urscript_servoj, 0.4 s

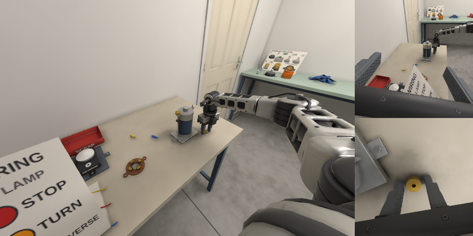R joints 71 61 -84 73 -96 77 12, 481 -434 14, 0 0 -100, 1 -100 0, 37. L joints 26 58 39 112 -53 90 -35, 331 315 444, 46 -87 -18, -87 -40 -29, 110. Torso joints 446. Base. Head -29 36. Camera 117 -43 475, 71 -39 -59, -49 -87 0
servoj([1.2344, 1.0675, -1.4617, 1.2787, -1.6740, 1.3445, 0.2020]) # right
rq_move(169) # right
servoj([0.4464, 1.0193, 0.6758, 1.9542, -0.9328, 1.5654, -0.6085]) # left
rq_move(0) # left
set_torso([0.446])
set_base([0.000, 0.000, 0.0000])
set_head([-0.5067, 0.6270])

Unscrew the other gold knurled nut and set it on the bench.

servoj([1.2610, 1.0821, -1.4508, 1.3025, -1.6717, 1.3820, 0.2092]) # right
servoj([0.4461, 1.0189, 0.6768, 1.9542, -0.9325, 1.5660, -0.6084]) # left
